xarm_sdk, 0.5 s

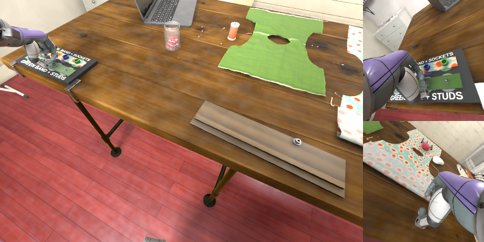R 297 -550 80, 0 -1 -100, 93 -36 0, 19, tips 17 23 106, 17 71 108, 6 43 74, -10 40 66. L 551 513 22, 4 1 -100, -99 -15 -4, 0, tips 17 -38 106, 19 -54 107, 7 -43 69, -10 -41 62. Base. Head 11 55. Camera 182 15 355, 56 11 -82, 20 -98 0
right.set_servo_cartesian([297.2, -550.3, 80.5, 180.0, 0.4, 68.8])
right.set_gripper_position(171)
right.move_thumb(16.6, 22.9, 106.3)
right.move_index(16.7, 71.1, 107.8)
right.move_middle(6.0, 43.3, 74.4)
right.move_ring(-10.0, 40.1, 66.0)
left.set_servo_cartesian([550.5, 512.7, 21.7, -177.7, 0.1, -81.4])
left.set_gripper_position(0)
left.move_thumb(17.5, -38.0, 106.3)
left.move_index(19.1, -54.4, 107.4)
left.move_middle(6.7, -43.4, 68.7)
left.move_ring(-9.8, -40.9, 62.0)
base.move(0.0, 0.0, 0.0)
head.move(11.4, 55.0)

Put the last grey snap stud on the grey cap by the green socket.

right.set_servo_cartesian([296.9, -550.6, 80.5, 180.0, 0.3, 68.8])
right.set_gripper_position(170)
right.move_thumb(16.5, 23.1, 107.0)
right.move_index(16.1, 71.0, 107.7)
right.move_middle(5.7, 43.5, 74.6)
right.move_ring(-10.0, 40.1, 65.4)
left.set_servo_cartesian([536.0, 432.9, 51.3, -177.6, 0.1, -88.6])
left.set_gripper_position(82)
left.move_thumb(17.2, -29.6, 106.3)
left.move_index(17.4, -64.1, 107.6)
left.move_middle(5.8, -44.0, 74.6)
left.move_ring(-9.8, -39.9, 66.0)
base.move(0.0, 0.2, 0.0)
